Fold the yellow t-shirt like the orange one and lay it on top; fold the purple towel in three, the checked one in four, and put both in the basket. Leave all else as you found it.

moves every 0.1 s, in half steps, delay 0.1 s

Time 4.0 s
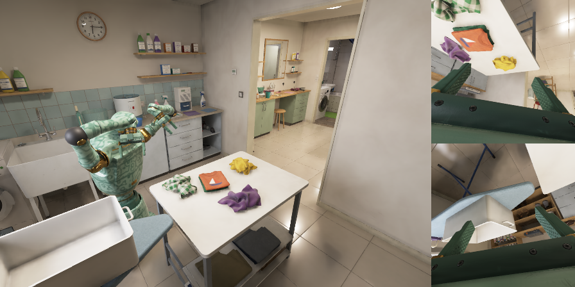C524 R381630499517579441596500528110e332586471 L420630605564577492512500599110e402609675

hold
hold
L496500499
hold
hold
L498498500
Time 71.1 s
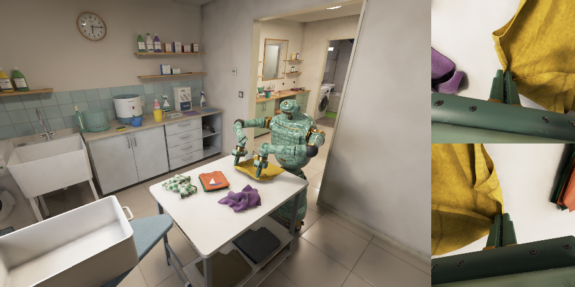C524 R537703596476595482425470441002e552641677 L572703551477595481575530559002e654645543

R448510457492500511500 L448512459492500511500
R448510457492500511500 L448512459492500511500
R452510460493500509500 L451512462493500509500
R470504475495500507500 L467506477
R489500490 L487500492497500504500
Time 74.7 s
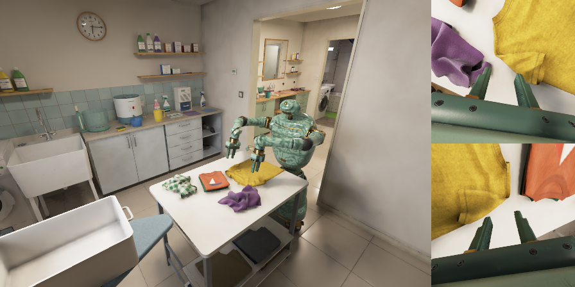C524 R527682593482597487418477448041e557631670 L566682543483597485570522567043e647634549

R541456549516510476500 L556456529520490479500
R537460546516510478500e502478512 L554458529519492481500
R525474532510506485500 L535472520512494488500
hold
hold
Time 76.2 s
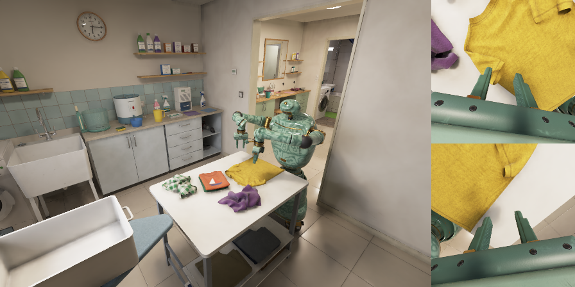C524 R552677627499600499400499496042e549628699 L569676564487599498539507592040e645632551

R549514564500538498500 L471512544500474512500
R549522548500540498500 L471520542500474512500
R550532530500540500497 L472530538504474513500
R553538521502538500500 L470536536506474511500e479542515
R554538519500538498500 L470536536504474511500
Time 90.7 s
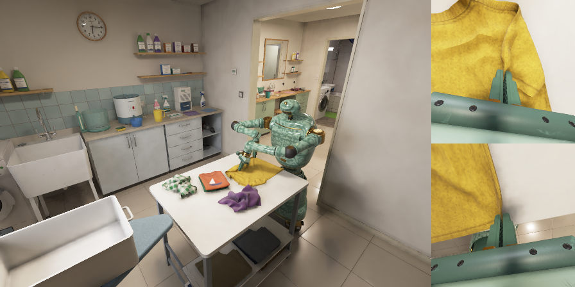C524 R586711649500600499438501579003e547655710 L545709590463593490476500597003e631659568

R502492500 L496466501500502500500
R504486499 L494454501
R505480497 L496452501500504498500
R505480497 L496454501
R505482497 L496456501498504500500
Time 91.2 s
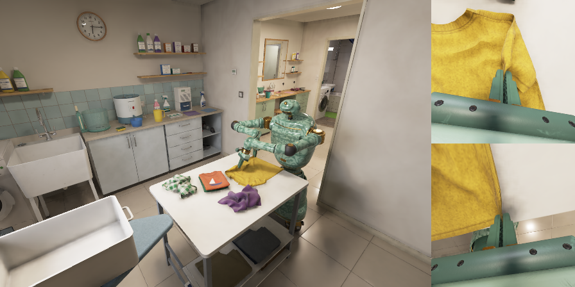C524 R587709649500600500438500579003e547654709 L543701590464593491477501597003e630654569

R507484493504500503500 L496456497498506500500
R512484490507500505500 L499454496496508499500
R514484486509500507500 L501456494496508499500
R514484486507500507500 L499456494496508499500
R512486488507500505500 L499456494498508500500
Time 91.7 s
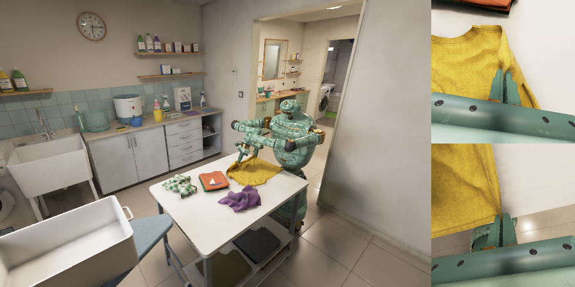C524 R589704647497600504439495579003e547650702 L542690589464593491483503598003e629646569

R512486488507500505500 L499458496498508500500
L500472498498506500500
R505496497
hold
hold
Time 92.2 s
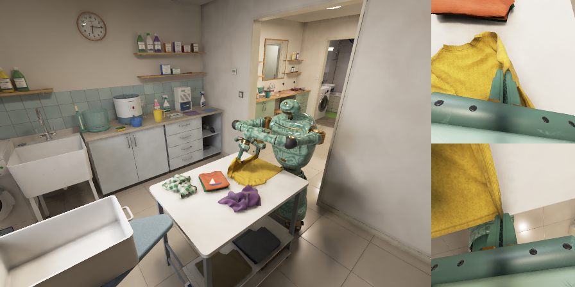C524 R591702644493599508439490578003e548647694 L542682588464593491488505599003e629641570

hold
hold
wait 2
R507496491505500505500 L511500483496508499500
R517494482509500507500 L520502465494514499500
R522494475513500510500 L526502453494518499500
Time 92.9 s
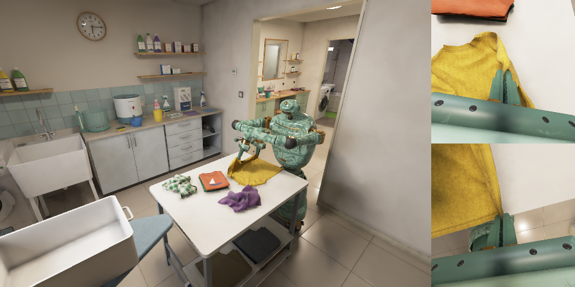C524 R591702644493599508439489578003e548647692 L542682588464593491489505599003e630641569

R522496477511500510500 L525504457494518497500e526510464
R517500482509500507500 L524512465495516495500
R514504486507500505500 L521524469495514495500
R512506488507500505500 L519530469495514495500
R512506488507500507500 L519528469497514495500
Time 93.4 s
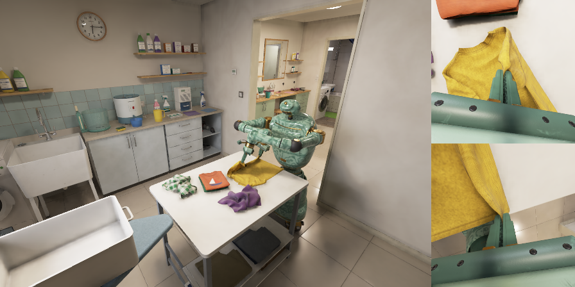C524 R596701639486597518440477577003e552644678 L548684578464593491504511599003e636644560

R512506488507500507500 L519528469497514495500
R514506488507500507500 L519528471495512495500
R512508488507500505500 L516528476497510495500
R509508491505500505500 L513528482496510497500
R507508493506500503500 L513528484498510498500
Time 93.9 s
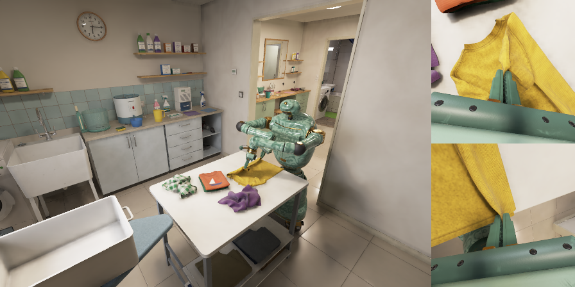C524 R599703635480595525441468575003e556643669 L553693569468594492517514597003e640647555

R507510493504500503500 L513528484499510496500
R507510493505500505500 L513528484497510495500
R507510495 L513530484497508495500
R507510495502500502500 L510532485498508498500
R507514495 L508536489498508500500
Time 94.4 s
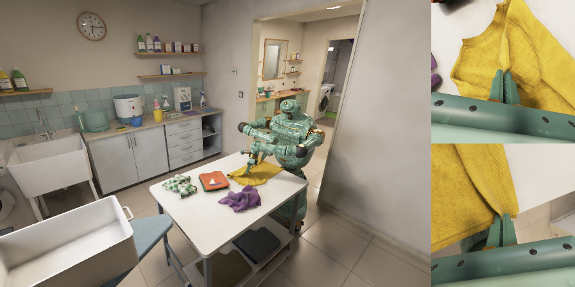C524 R600706633477593529443463573003e559644663 L556701565470595492526516595003e642651552

L505524495498506500500
hold
hold
hold
hold
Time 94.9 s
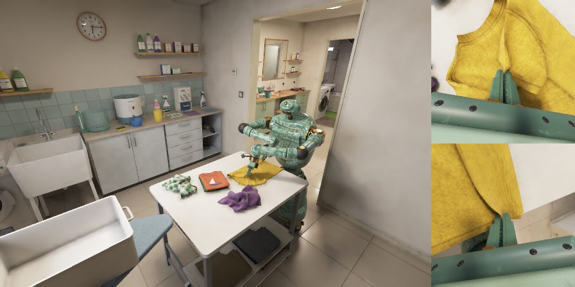C524 R601708632477593529443463573003e560645662 L557706563470595493530517594003e643653552

hold
L502498502
hold
L502498500
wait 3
R503500505 L502502500
R507500505502500500510 L502504500500500500510
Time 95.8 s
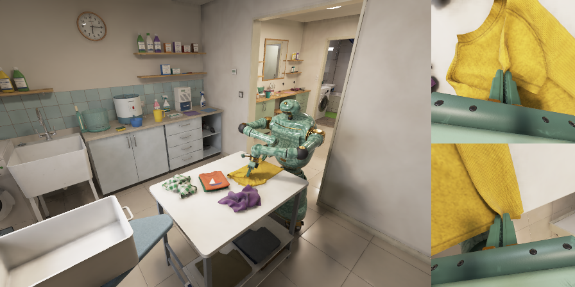C524 R601708632477593529443463573003e560645662 L557706563470595493530517594003e644653552

R510498502502500500506 L500504498500500500506
R509498497500500500504 L499500496
R507498495 L499498494500500500503
R507498493500500500511 L497498493500500500514
R507498493 L497498493
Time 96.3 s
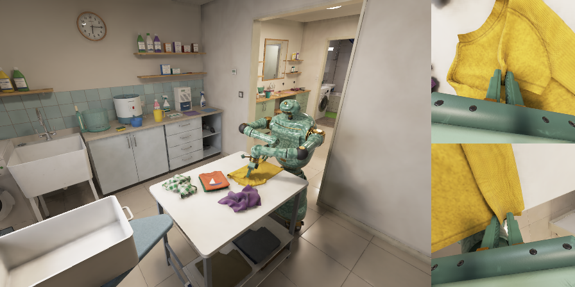C524 R603708632477593529443463573023e561645661 L557707562470595493530516594022e644654552

R507496493 L499498494
R507494493 L499492492
R510492489 L498488488
R510490487 L496486487
R510488489500500500507 L496484487500500500507
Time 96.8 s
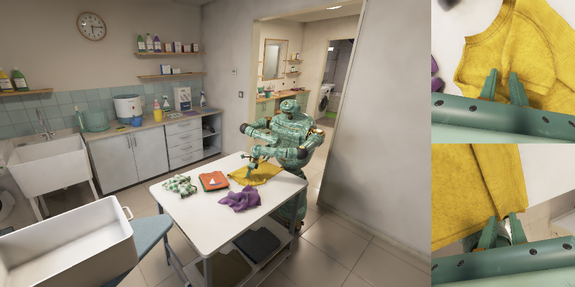C524 R605707630477593530443462573022e562645659 L556705560470595493530516594022e643653552

R505474495 L499470494
R498458498498500500506 L500456498500500500507
R496450499 L500448500
R496454499e499474506 L500452502
R498472500 L500470502
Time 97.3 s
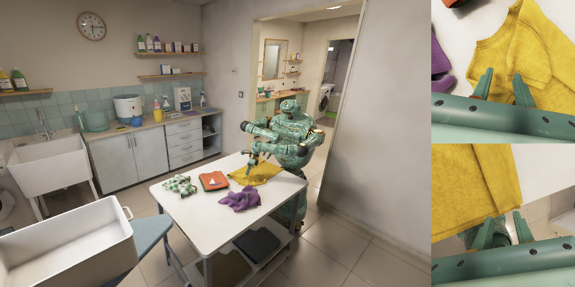C524 R605698628477593529442463573036e563639658 L556696558470595493530516594036e643648552

L502488500
R500498500 L502498500
hold
R500498502 L506496501500498500500
R490490498495498495500 L537490498502490498500
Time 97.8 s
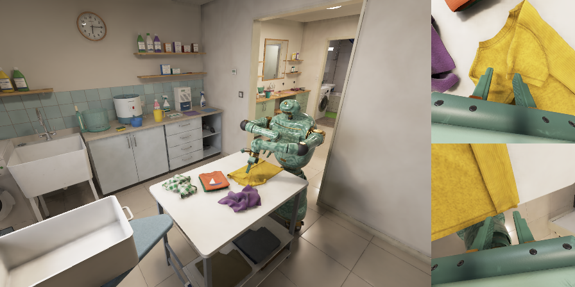C524 R605695628477593529442463573036e563637659 L556693558470595493530516594036e643646552

R481482493487496490500 L570480495505480495500
R477478490484496487500 L588474494507476493500
R477476492484496487500 L590474494507474493500
R477476492484494485500 L590476494509474491500
R477478490484494485503 L590476494509474491500
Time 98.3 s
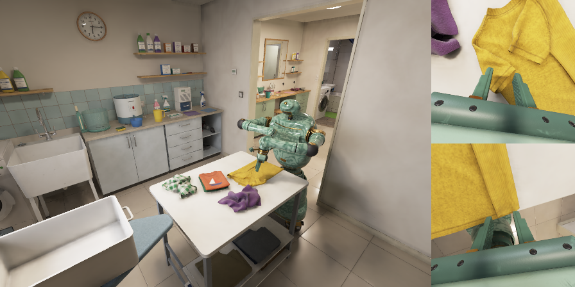C524 R599691626485597517437477575036e558637667 L574688557476597492512511599036e654643543

R477478490484496487500 L592476494509474491500e562494469
R477476490484496487500 L592476494509474491500
R477476492484496485500 L592476494509474491500
R474478488486494488500 L589476500507474491500
R471488463486492498500 L577492522506474489500
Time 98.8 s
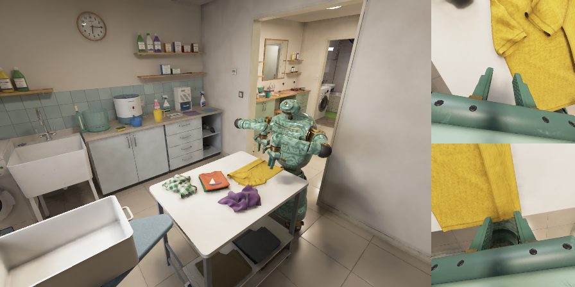C524 R593685623498600502432497574039e552639678 L598683555484599496490503599036e671641535

R470498435487490506500 L566508545506474489500
R468504422488488510500 L558518556506474489500
R468504420488488512500 L557518560506474491500
R468504420486488514500 L557516562506474491500
R468504418486488514500 L557518562506472491500
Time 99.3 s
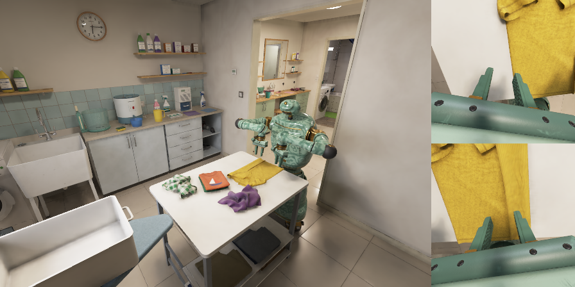C524 R585685606493599491426501567039e554638674 L614685567493600497467500594036e678642533

R468504418486488512500 L557518560506472491500
R468504418486488512500 L554518559506474491500
R475514417486486512500 L540520557503480494500
R481524414488486510500 L526524553502486498500
R485530413489486508500 L519528549502488498500
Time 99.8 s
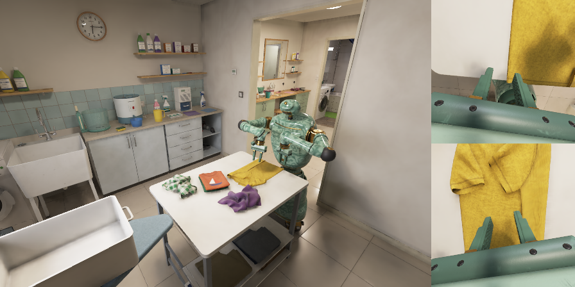C524 R577688584485597479418500558039e559639664 L626690582499600499448500585036e678647533

R487528413487486508500 L517528547502486498500
R487528413487484508500 L515528549500486500500
R488526419489486508500 L515524547500488500500
R494518448 L509514530
R499506480495496503500
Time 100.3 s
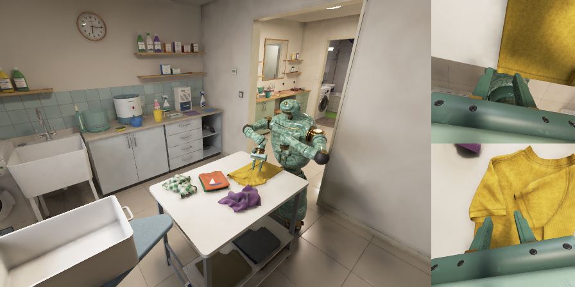C524 R573695563483593468412500547039e568645652 L631697594500600500438500579036e671654535

L502500502
hold
hold
hold
R500512500500502500500 L502512500
R500524498500504500500 L502526500
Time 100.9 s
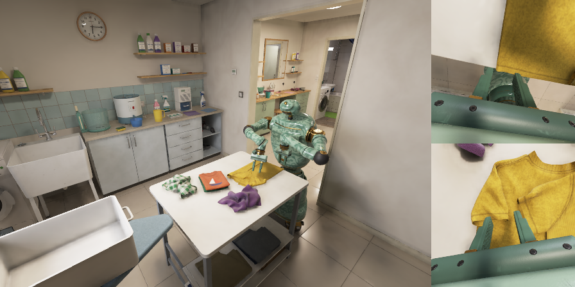C524 R573696562482593467411500547039e569646651 L631698594500600500438500579036e670654535

R501530496500504500500 L502532498
R499530496 L500532498
R499530496500504500500e507526497 L502532500
R501530496 L502532500
R501530496500504500500 L502532498
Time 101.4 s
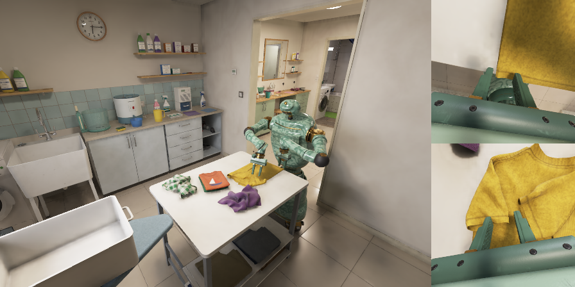C524 R573702561482593468413500549039e571651649 L631705594500600500438500579036e671659535

R498528498 L502528498
R500516500 L502518500
hold
R500498500
R500500500
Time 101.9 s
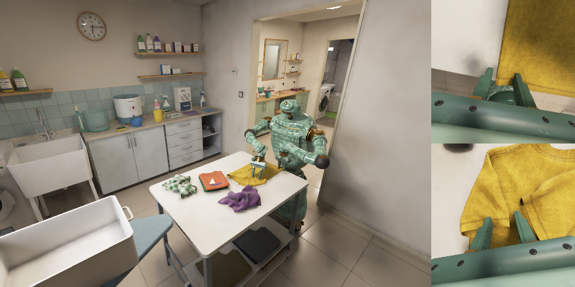C524 R572709560481593468414500551039e572655649 L631711593500600500438500579036e673662536

R502500500500502500492 L502500502500500500494
L499500504
R500498500500500500485 L497502506498500500488
L495502507
R500498502500500500493 L495500507500500500492
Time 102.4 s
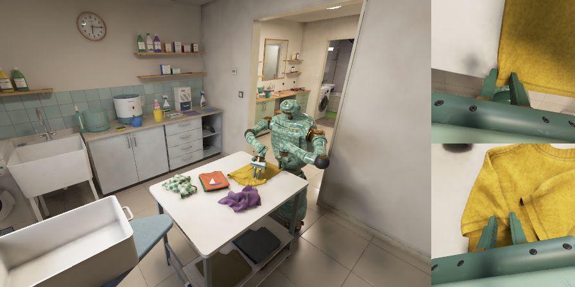C524 R573709560481593468414500552022e572655649 L631711594500600500438500579023e672662536

L497500508
R502498500500500500494 L497502508500500500494
L495502507
R500498500498500500495 L495500507500500500495
L495500507
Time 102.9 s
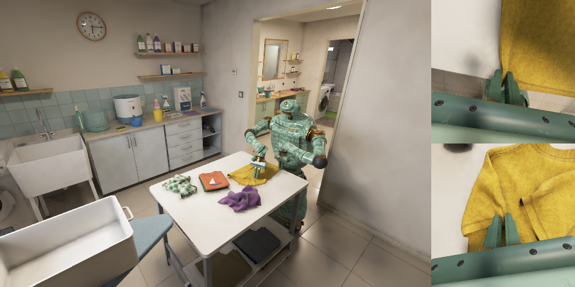C524 R573709560481593468414500551009e572655649 L630711596500600500438500579008e670663537

R500500502500500500500 L497502508
hold
L500500502
R500498500500500500490
hold
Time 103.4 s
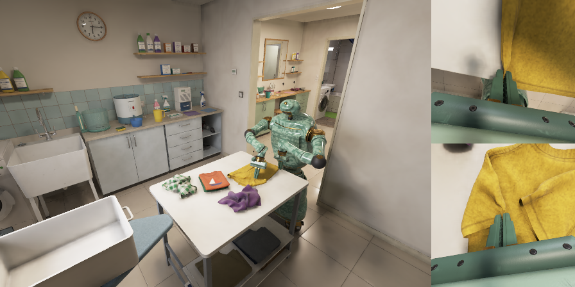C524 R572709560481593468414500551003e572655649 L629711597500600500438500579003e668663537

R502496500 L500500502
R500482498500498500500 L499494504
R496466497 L497488504
R496456497500498502500 L497484506
R496456497500498502500 L499482506
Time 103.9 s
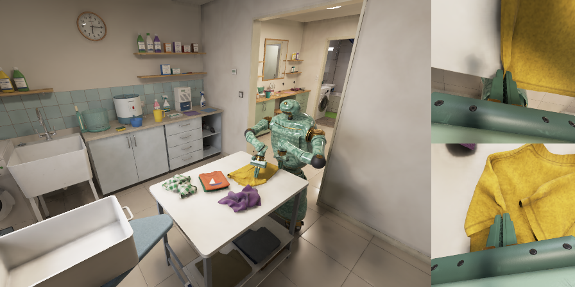C524 R572705559481593468414500551003e572653649 L628710597500600500438500579003e668662537

R496456497502496500500 L499482506
R494456497502496500500 L497482506
R492456499502494502500 L493484509496500497500
R490456502501492504500 L492484513493500495500
R487456504501490504500 L489484517493500493500
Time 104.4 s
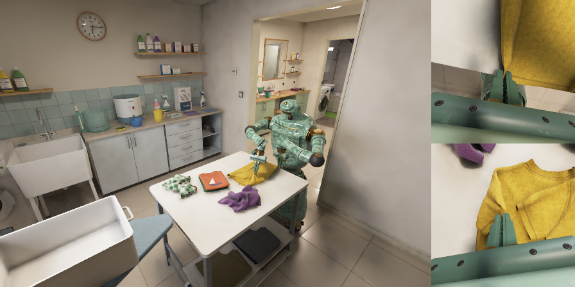C524 R570694559481593468412498548003e572646648 L627706598500600499438501579003e664660538

R487454504502490502500 L487484516493500493500
R487454504502490502500 L489486517493500495500
R487458504502490502500 L490486515493500495500
R491472503 L494490509
R498490502500498502500
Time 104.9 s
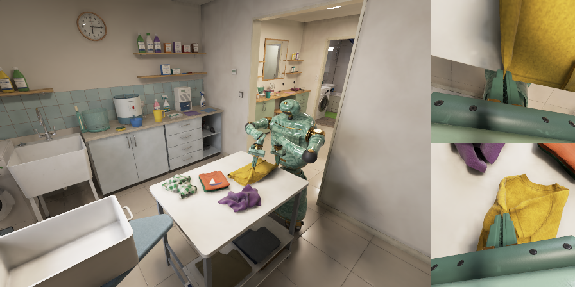C524 R567684559481593468409495540003e572638649 L625703602505600493439509578003e654655543

hold
hold
hold
hold
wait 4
R486498514502492502500 L492498511494500497500
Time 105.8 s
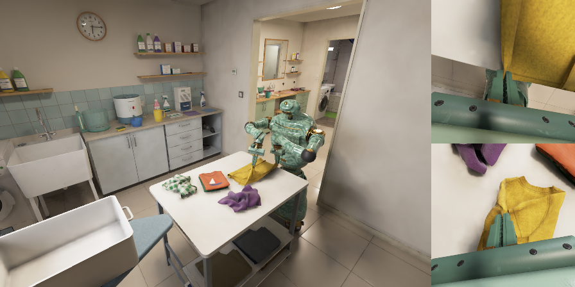C524 R566682560480593468408494539003e572638649 L624702602506599492439510578003e653654544

R469498528503486505500 L484496522491500493500
R460498536503484505500 L480494527487500490500
R463500533503486505500 L482494525489500490500
R467510529506486503500 L485498520491500494500
R471520528506486503500 L487504516491500494500
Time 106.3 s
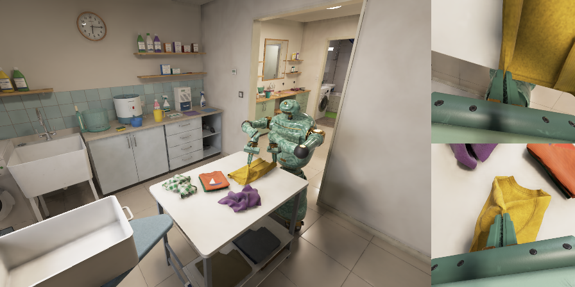C524 R558682566481593468404490528003e566637655 L620701607513598484440521577003e644651551

R474526526506488503500 L488506514491500494500
R474526526506488503500 L490506515493500495500
R474526526506488503500 L490506515493500495500
R474526526506488503500 L490506515493500495500
R476526523504490501500 L492506513495500495500
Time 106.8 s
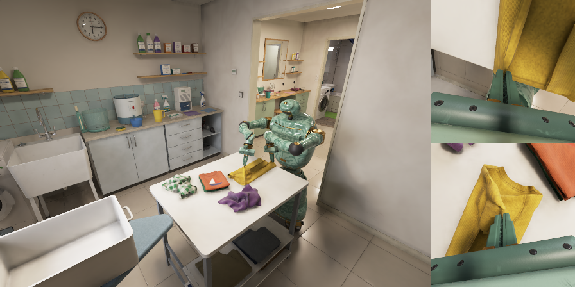C524 R551689573482594470402486516003e561640661 L617703611518596477441529575003e637649558

R483526520504490501500 L494508509495500495500
R485528516506490501500 L495510507495500495500
R485528516506492501500 L494508509494500497500
R483528516504492501500 L494508509494500497500
R483528516504490503500 L494508509494500497500
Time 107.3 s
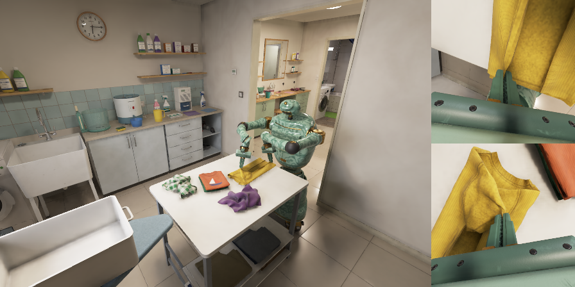C524 R546697578484595473401485507003e559644664 L615705613522594472442535574003e633648564

R486532514504490503500 L495510507
R490534511502492502500 L495512505e495500507
R495522505 L497510504e497498504
hold
hold
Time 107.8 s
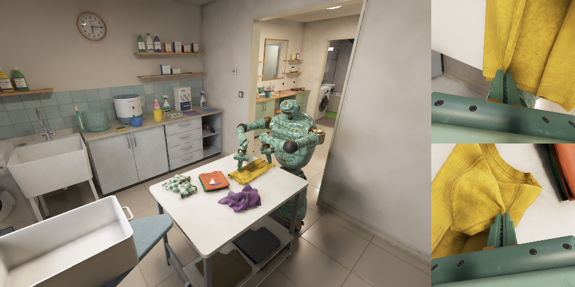C524 R543704580484595473401484501003e557648667 L613708615523593470443538573003e631648567

hold
R500506502 L504498503
R496512501500500500510 L505498505500500500510
R494510501500500500506 L503498507500500500505
R494502499 L499498506500500500509
R494498501500498500508 L497498508
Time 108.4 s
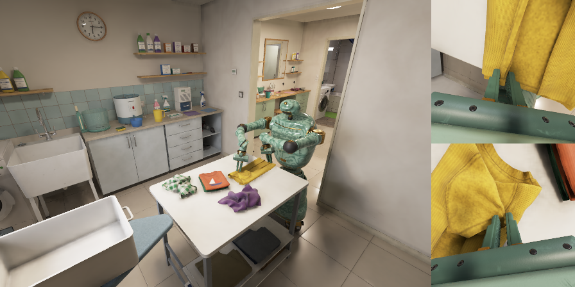C524 R543706580484595474401484501007e557649667 L614708615523593470443537573009e630648567

R494498501500498500515 L495498507500500500507
R492498501 L495498507
R492498499 L495496507
R490494500 L494494511
R488490500 L492492513
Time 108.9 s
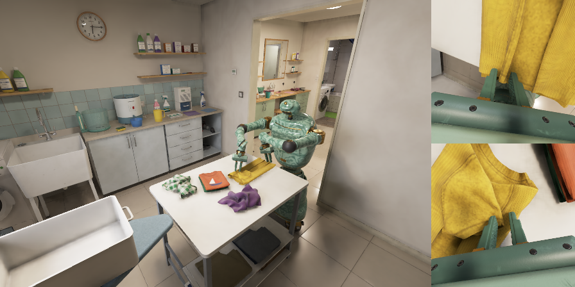C524 R540706580485595473401484500022e557649666 L612707617523593470443537573022e629648569

R488486502 L492490513
R490484500500500500509 L492488511500500500509
R494468501 L497474506
R500452500500502502514 L500460498500500500509
R504442501 L503452494
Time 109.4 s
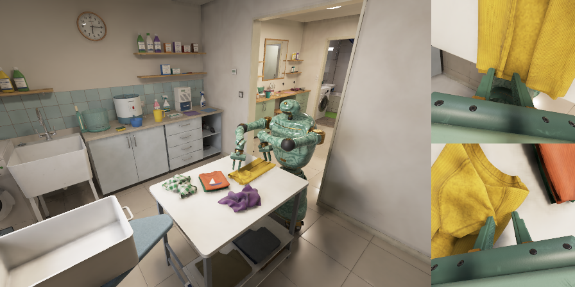C524 R537702580485595473401484500031e557647666 L610704620523593470443537573031e628646572

R504444501500500500500 L503454496
R502464500 L500470498
L500488498
R502498500
hold
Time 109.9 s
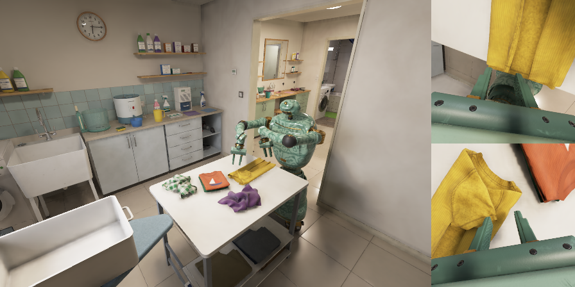C524 R538691580484595473401484500040e558641666 L610695619523593470443537573040e629639571

R502498502500502500500 L500498500500498500500
R499496506499514496500 L498496488504492503500
R499496508499528494503e500506500 L494494473505486507503
R500494510499534492500 L493492465506482511500
R502496510500536490500 L493490465506482511500
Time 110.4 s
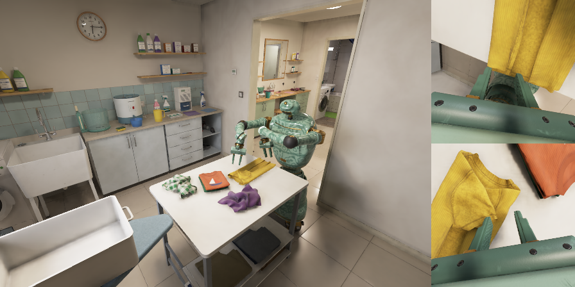C524 R538691581484595475401486510042e558641666 L610695616522594474438535571043e631640567

R502494512500536490500 L491490466507482509500
R502496510499536492500 L491492466507482509500
R502494510499534492500 L491492466507482509500
R502494510500534490500 L493492465507482509503
R500494512500534490503 L491490464506482511500
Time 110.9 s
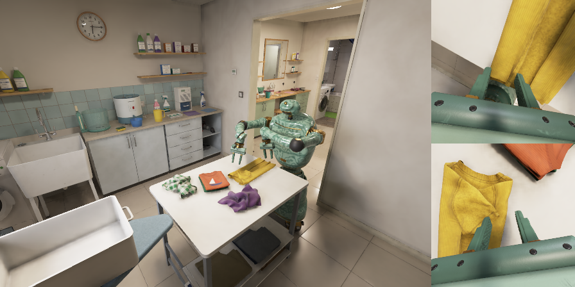C524 R538690583484597479408494538043e558641666 L607693608518597482426525562043e638642557

R502496512499536492500 L491490466504482511500
R502494510501536492500 L491490466505482509500
R502494510502534490500 L493490467507482509500
R500494510500534490500 L493492465507480509500
R502496510499534492500 L491492464506480511503
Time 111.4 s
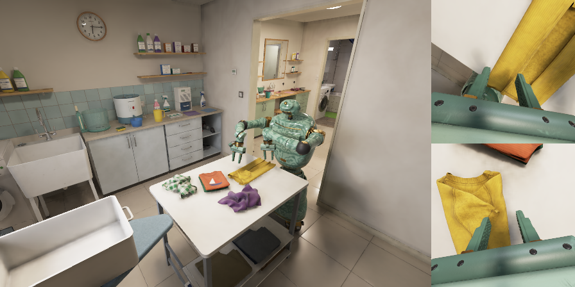C524 R538689586487598484426501568046e558640666 L605690598511599491414514548046e646643549

R502496512499536492503 L489490464506482511500
R502494512500536490504 L491490464507482509500
R502494510500534490500 L491492466507482509500e527516482
R502496510500534490500 L489492466507482509500e525518484
R503498507500536490500 L483496469507478507500
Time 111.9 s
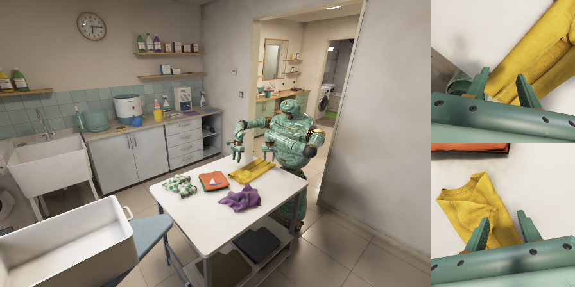C524 R538688589492599487452507587050e558640666 L602688588503600499406503533049e654647543

R506502503498536488500 L476500472510476504500
R506504499498534486500 L470502475510474502500
R506504501498534486500 L470504475510474502500
R506504499498534486500 L470504475510474504500
R506504499498534486500 L470504473510474504500
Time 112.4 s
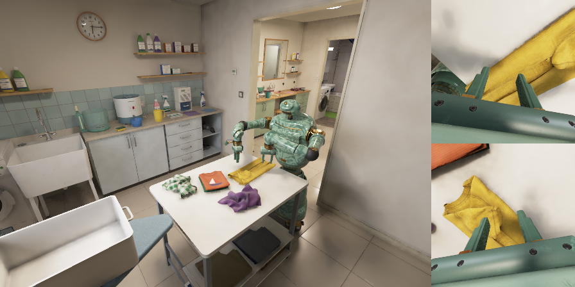C524 R539688590499599488483512598050e558641666 L596688581499600507401498512049e656651542

R506504499498534486500 L468504473510474502500
R506504499498534486500 L468504475510474502500
R506504499498534486500 L470504475510474504500
R506502499498534486500 L470504475510474504500
R506502499498534486500 L470504473512474504500
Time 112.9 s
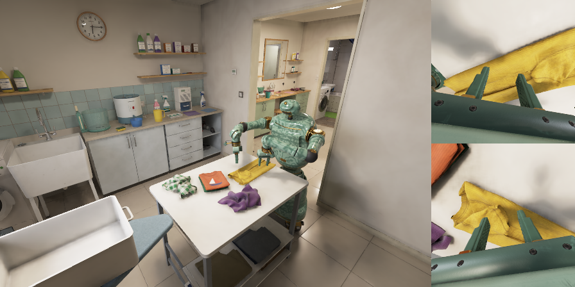C524 R540690589509599486516513598050e558644665 L587690574494599516401496488049e655654542

R506502499498534486500 L468504475512476502500
R506504499498534486500 L468504475510476502500
R504504499498534486500 L468502475510474504500
R504504499498534486500 L470502473510474504500
R506502499498534486500 L470504473510474504500
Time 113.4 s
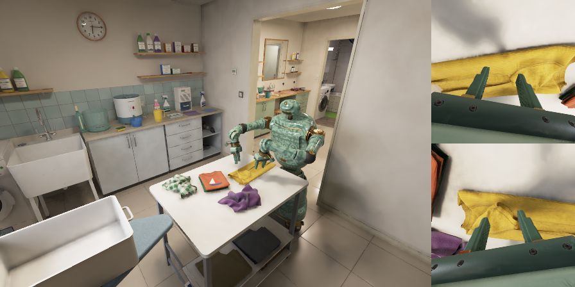C524 R542691589516597480547510588050e557647667 L578691567488596523406496465049e653657544

R506502499496534485500 L468504475510474502500
R504502499497534483500 L468502475510474502500
R505504497499534484500e499526506 L468502473510474502500
R505502497498532486500 L470504475510476504500
R504502499499520492500 L482502485506484503500
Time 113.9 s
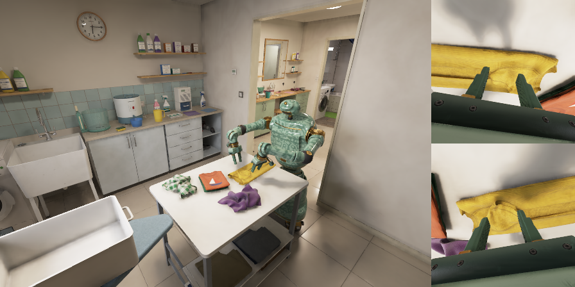C524 R542692588522594473573503569050e556652669 L569692559480594529417500444049e650659547

L494500497
L500498500
hold
hold
L502496500
R502496500e496504501 Le498508498
